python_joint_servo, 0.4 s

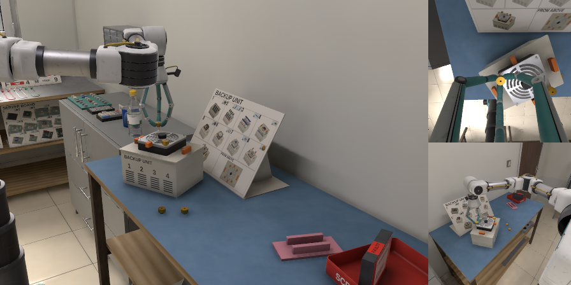R joints 86 32 -84 106 87 -94 -165, 566 -68 1012, 0 0 -100, -53 -85 0, 15, tips 0 -12 198, 14 8 198, -12 8 198. Torso joints 416. Base. Camera -37 -1368 1463, 51 79 -35, 84 -54 1
arm.servo_j([1.502, 0.554, -1.473, 1.845, 1.512, -1.642, -2.873])
arm.gripper.move(0.015)
arm.move_thumb(0.000, -0.012, 0.198)
arm.move_index(0.014, 0.008, 0.198)
arm.move_middle(-0.012, 0.008, 0.198)
torso.move(0.416)
base.move(0.000, 0.000, 0.000)

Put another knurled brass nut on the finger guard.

arm.servo_j([1.497, 0.554, -1.474, 1.842, 1.509, -1.637, -2.877])
arm.gripper.move(0.001)
arm.move_thumb(0.001, -0.001, 0.195)
arm.move_index(-0.005, -0.002, 0.190)
arm.move_middle(0.005, 0.001, 0.192)
